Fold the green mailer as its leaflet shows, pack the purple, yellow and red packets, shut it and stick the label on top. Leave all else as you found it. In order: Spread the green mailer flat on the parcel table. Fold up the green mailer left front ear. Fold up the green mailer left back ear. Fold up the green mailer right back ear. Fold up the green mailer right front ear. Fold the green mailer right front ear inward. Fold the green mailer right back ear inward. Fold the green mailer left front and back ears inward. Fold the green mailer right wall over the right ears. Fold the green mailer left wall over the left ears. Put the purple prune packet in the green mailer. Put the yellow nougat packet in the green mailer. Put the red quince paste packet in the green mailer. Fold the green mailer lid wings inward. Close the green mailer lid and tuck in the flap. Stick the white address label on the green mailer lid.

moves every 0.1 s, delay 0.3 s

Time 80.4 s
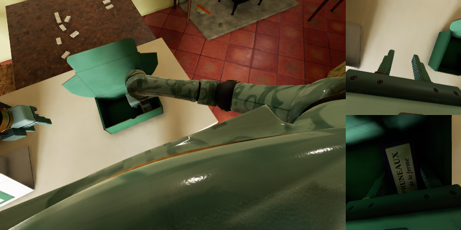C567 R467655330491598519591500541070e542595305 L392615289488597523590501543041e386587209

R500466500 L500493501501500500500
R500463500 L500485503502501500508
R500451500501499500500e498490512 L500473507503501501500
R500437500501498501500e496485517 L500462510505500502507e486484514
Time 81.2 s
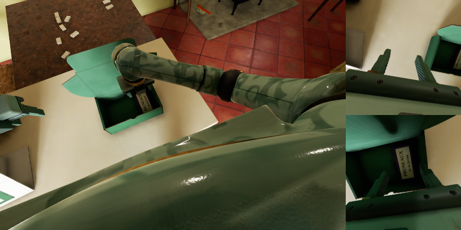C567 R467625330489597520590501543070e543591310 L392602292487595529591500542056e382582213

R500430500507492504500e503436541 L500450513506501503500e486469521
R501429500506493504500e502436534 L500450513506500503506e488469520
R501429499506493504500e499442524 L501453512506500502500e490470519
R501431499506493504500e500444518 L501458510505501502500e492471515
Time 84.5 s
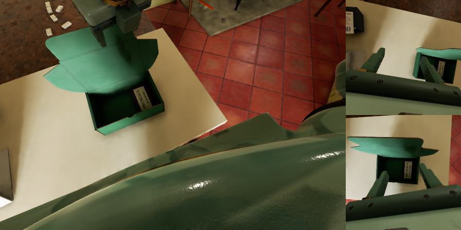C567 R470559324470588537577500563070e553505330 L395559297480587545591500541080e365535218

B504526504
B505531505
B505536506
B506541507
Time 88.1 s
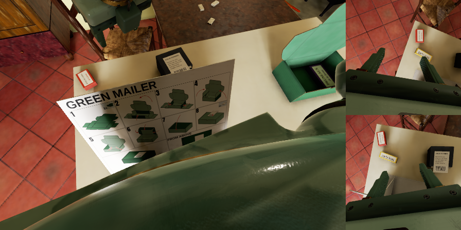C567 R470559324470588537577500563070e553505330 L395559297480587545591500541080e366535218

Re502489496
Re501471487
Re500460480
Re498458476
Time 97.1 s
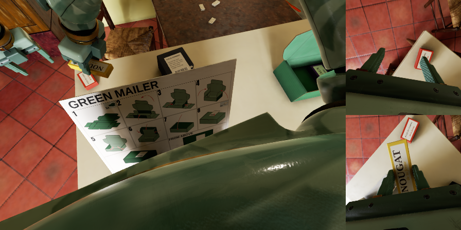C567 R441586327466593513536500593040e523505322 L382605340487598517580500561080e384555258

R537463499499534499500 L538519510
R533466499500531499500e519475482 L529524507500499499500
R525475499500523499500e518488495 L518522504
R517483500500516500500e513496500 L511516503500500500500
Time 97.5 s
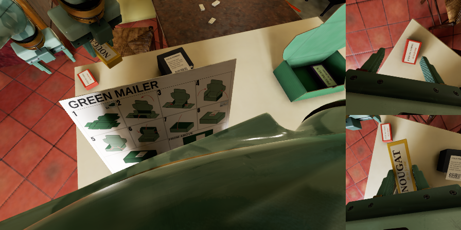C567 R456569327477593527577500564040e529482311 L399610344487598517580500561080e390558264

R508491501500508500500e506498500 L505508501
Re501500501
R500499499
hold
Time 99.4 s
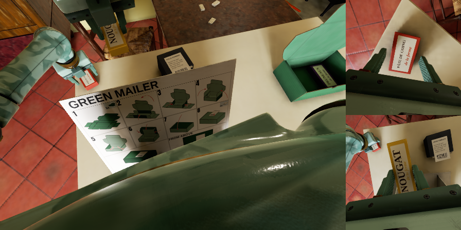C567 R466560327486593533593500538040e537475306 L406634348488598516580500560071e401568269

L501498500500500500497
hold
L500499500500500500497
hold
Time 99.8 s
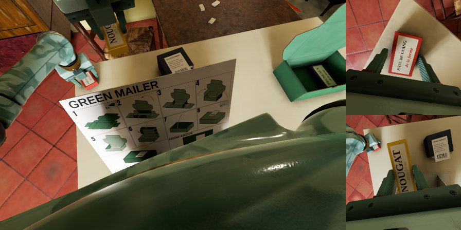C567 R466560327486593533593500538040e537475306 L406636347488598516580500560065e402569269

L500499500501500500497
hold
L500500499500500500497
hold
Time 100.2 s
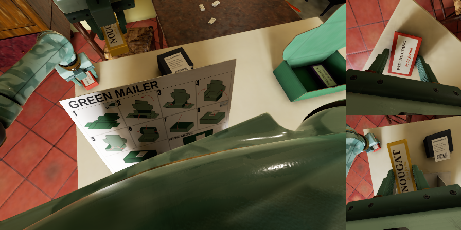C567 R466560327486593533593500538040e537475306 L406635348488598516580500560059e402569269

L501500500500500500497
hold
L500499499500500500497
hold
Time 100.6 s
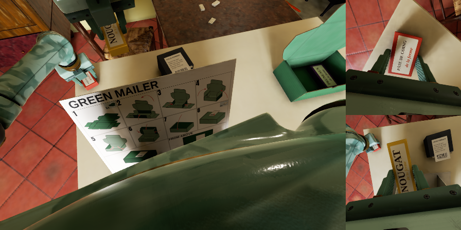C567 R466560327486593533593500538040e537475306 L406636348488598517580500560054e402569268

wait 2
L501498500
L500495500
L500489500
L500482500
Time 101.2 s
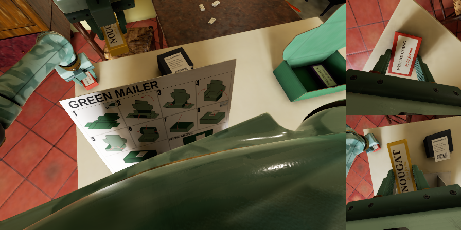C567 R466560327486593533593500538040e537475306 L406636347488598517580500560053e402569268

L500478500
L500481499
L500486499
hold
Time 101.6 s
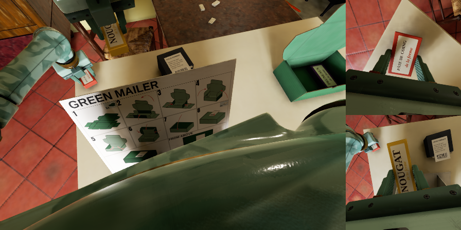C567 R466560327486593533593500538040e537475306 L406631348488598517580500560053e401568268

L500497500
hold
hold
L501492499
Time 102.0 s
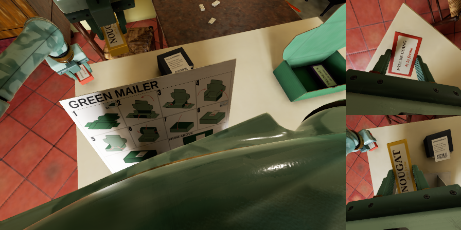C567 R466560327486593533593500538040e537475306 L406626348488598517580500560053e399565268

L501482499
L500467500500501500500
L499456499500502500500
L500448496500503500500
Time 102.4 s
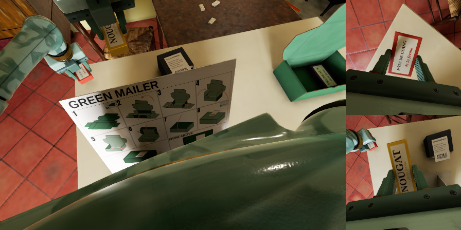C567 R466560327486593533593500538040e537475306 L406623347488598517580500560053e399565268

L500446491500503500500
L499446483500504500500
L498449474500504500500
L498454465500505500500
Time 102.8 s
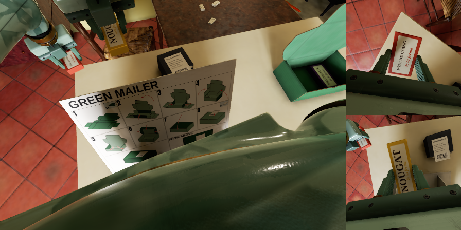C567 R466560327486593533593500538040e537475306 L406605346488598517582500557053e395558268

L499459460499506500500
L498463456499506500500
L498464455499506500500
L498464455499506500500
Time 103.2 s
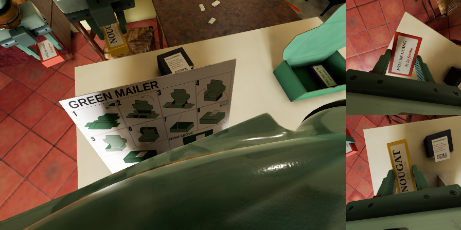C567 R466560327486593533593500538040e537475306 L405585335489598519586499552053e385549262

L499464455499506500500
L499467457499506500500
L499470461499505500500
L499477470499504500500
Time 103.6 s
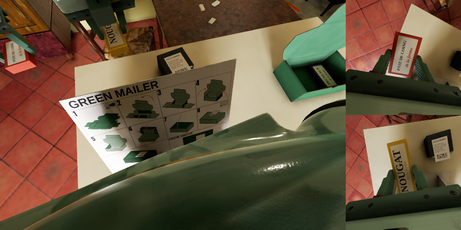C567 R466560327486593533593500538040e537475306 L404570317491598520590500544053e375539249

L499485480
L500492490
hold
hold
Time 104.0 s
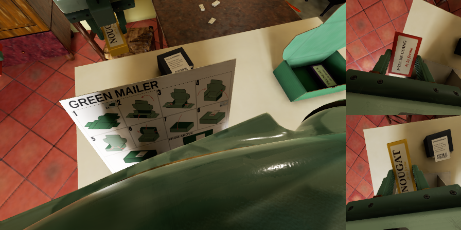C567 R466560327486593533593500538040e537475306 L404558302492598520593500538053e369530238

hold
hold
B499497500
B497492499
B495487499
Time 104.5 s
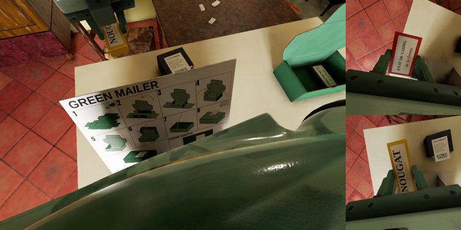C567 R466560327486593533593500538040e537475306 L404557301492598519593500538053e369529236

R503499500500501500500 B494483498
B493479498
R500499500500500500500 B491476497
B490472497
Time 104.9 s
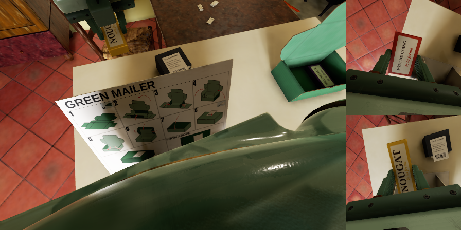C567 R466560327486593533593500538040e537475306 L404557301492598519593500538053e369529236

B488468497
B487464497
B486461496
B485458496
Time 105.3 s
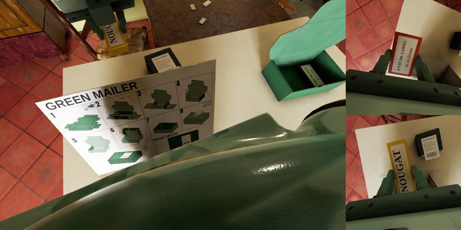C567 R466560327487593533593500537040e537475306 L404557301492598519593500538053e369529236

B484454496
B483452495
B482450495
B481448495
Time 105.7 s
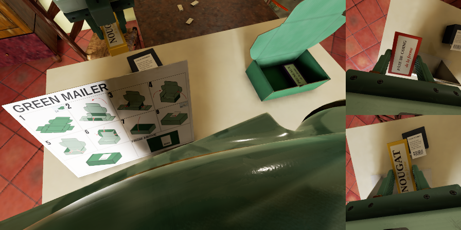C567 R466560327487593533593500537040e537475306 L404557301492598519593500538053e369529236

B480446495
B480445495
B480443494
B479442494
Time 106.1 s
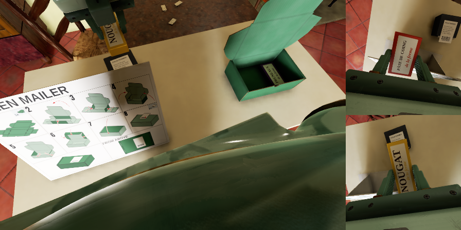C567 R466560327487593533593500537040e537475306 L404557301492598519593500538053e369529236

B479442494
B479442495
L500499499500501500500 B479442494
B479442494
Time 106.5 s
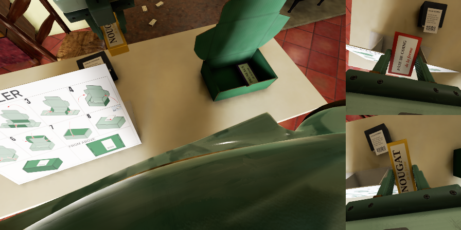C567 R466560327487593533593500537040e537475306 L404557301492598519593500538053e369529236

L500500499500500500500 B479442494
B480443495
B480445495
L500499500 B481447495
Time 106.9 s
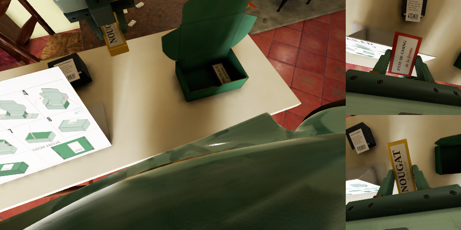C567 R466560327487593533593500537040e537475306 L404557301492598519593500537053e369529236

B481449495
B482451495
B483454495
B485456496
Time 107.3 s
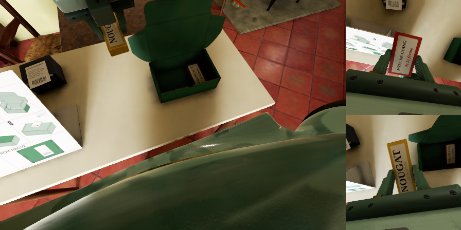C567 R465560327487593533593500537040e537475306 L404557301492598519593500538053e369529236

B486459496
B486463496
B487466497
B489469497
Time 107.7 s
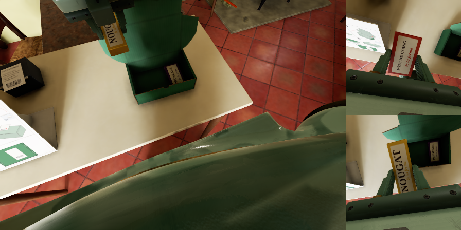C567 R465560327487593533593500537040e537475306 L404557301492598519593500538053e369529236

B491473498
B492478498
B493482498
B495486498
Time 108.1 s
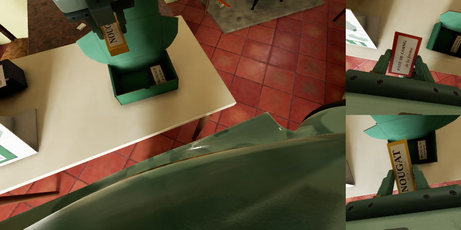C567 R465560327487593533593500537040e537475306 L404557301492598519593500538053e369529236

B497490499
L500500500 B498494500
hold
hold
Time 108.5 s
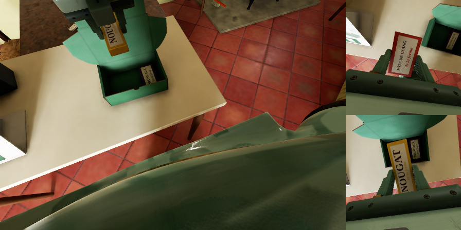C567 R465560327487593533593500537040e537475306 L404557301492598519593500538053e369529236

hold
hold
hold
hold
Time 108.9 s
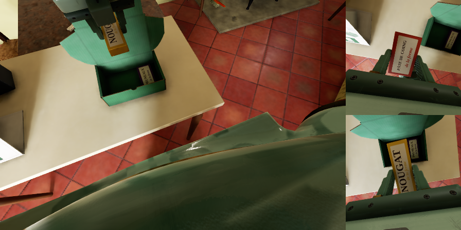C567 R465560327487593533593500537040e537475306 L404557301492598519593500538053e369529236

hold
R498507503e498508508 L500505502
R496517507e495516516 L499513506
R493532514500501500500e487523519 L498525511500501500500
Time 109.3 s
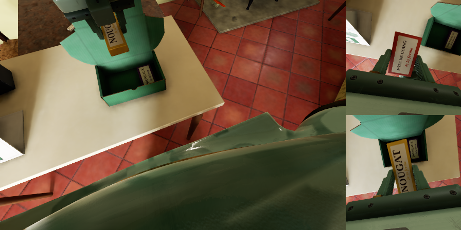C567 R465560327487593533593500537040e537475306 L404557301492598519593500537053e369529236

R490543519500502500500 L497534516
R488550521500502500500 L496541518500501500500
R488553522500502501500e479540520 L495545520500502500500
R489555521e485550525 L495546521
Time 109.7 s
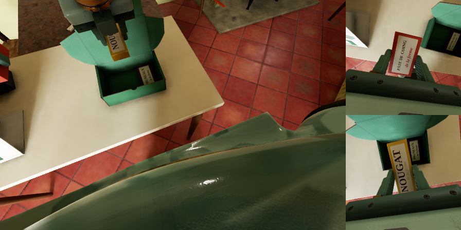C567 R463570331487593533593500536040e534481311 L403565304492598519593500537053e369533237

R489555520501501501500e489558526 L496546521501501500500
R491553518501501501500e493559522 L497543519501501500500e505517504
R494551514e494552515 L497539516501502500500e509526506
R497539509e497540509 L497528512
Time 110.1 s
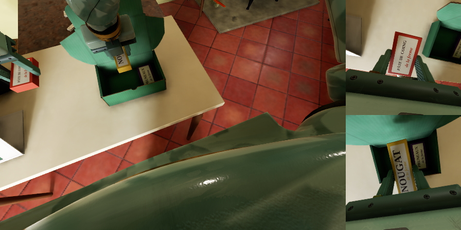C567 R458592340488594533594500534040e526498320 L401584313493598519594500535053e371545240

R498526505e500530506 L499518508
R499512503e502518504 L500507504
hold
hold
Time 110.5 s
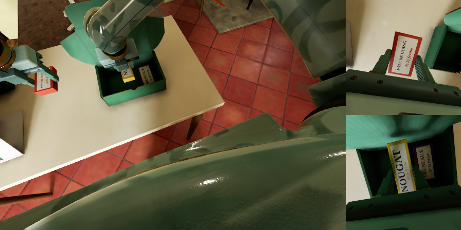C567 R456611346488593534594500533040e523519327 L400599319493598520594500533053e375556243

hold
hold
R501499499500501500500
hold
hold
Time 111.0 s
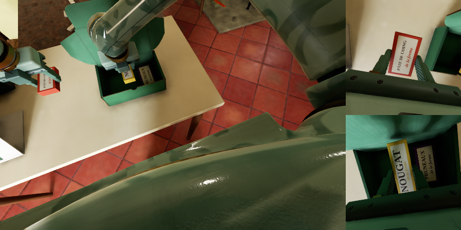C567 R456613346488593534594500533040e524524328 L400600320493598520594500533053e376557244

hold
R500507501
R500517502
R500530501500499500500e498527501
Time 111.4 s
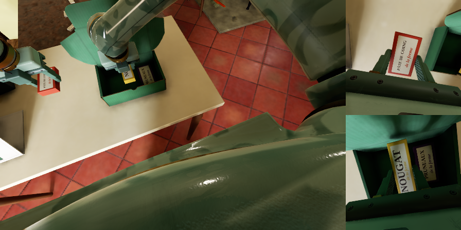C567 R456613346488593534595500533040e524524328 L400600320493598520594500533053e376557243

R501539500e500538501
R501539500
R500531500
R500519500
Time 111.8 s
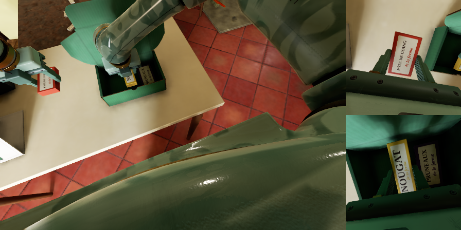C567 R456623347488593534594500533040e523530328 L400600320493598520594500533053e376557244

R501509499500500500508
hold
R500500499
hold
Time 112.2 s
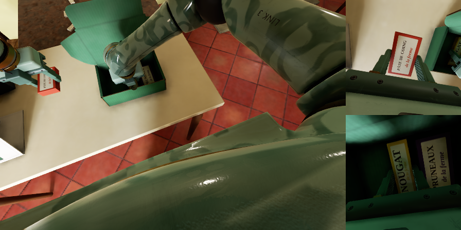C567 R456635347488593534594500533040e522542327 L400600320493598520594500533053e376557243

R500497500
R500485500
R500471500
R501459500
R501454499
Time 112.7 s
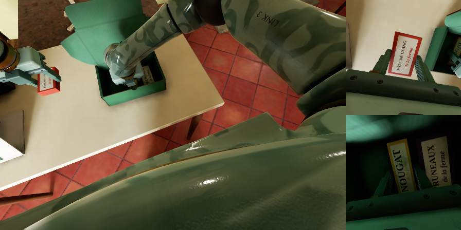C567 R456635347488593534594500533048e522542327 L400600320493598520594500533053e376557243

R500457499
R502464500e506474501 L502500500
R506475502501495498500e510481502 L508502503
R512484505501489497500e514487504 L518504508
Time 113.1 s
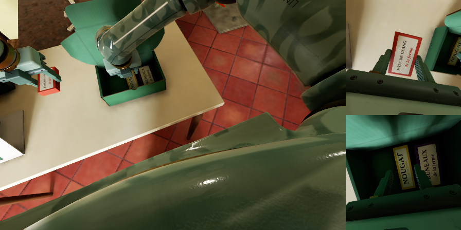C567 R456619347488593534594500533048e525531329 L400600320493598520594500533053e376557243

R523483509501480495500 L532508515
R532478513502471493500 L544513521
R538473516503465491500 L553516525
R540471516503463490500 L556516526500500500500
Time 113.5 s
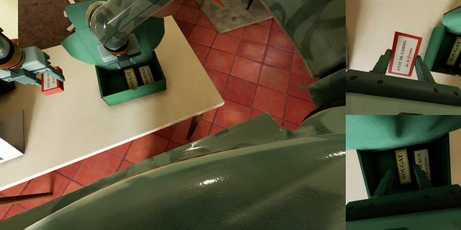C567 R458608348487593534591498540048e530523330 L403601321493598520594500533053e377558246

R541470516503462490500 L555515524
R541470517503462490500 L550514522
R538471520503461490500 L538511517
R531473523503462490500 L525507511
